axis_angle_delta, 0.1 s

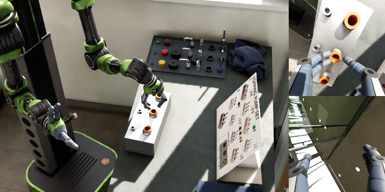R 491 -375 508, 68 -24 69, -65 24 72, 126, tips 0 -75 146, 12 74 147, -12 74 147. L 509 139 156, 0 0 -100, 82 57 0, 29, tips 0 24 145, 12 -22 147, -12 -22 147. Base. Camera 1223 -959 1551, -40 58 -71, 84 55 -3

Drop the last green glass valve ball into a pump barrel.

right position: 0.0 0.0 0.0; rotation: -0.73 -0.67 -0.11 0.1; thumb: 0.0 0.0 0.0; index: 0.0 0.0 0.0; middle: 0.0 0.0 0.0
left position: -3.2 5.0 0.6; rotation: 0.01 0.01 1.00 6.0; gripper: 2.9; thumb: 0.0 -0.1 0.0; index: 0.0 0.0 0.0; middle: 0.0 -0.1 0.0
base: 0.0 0.0 0.0
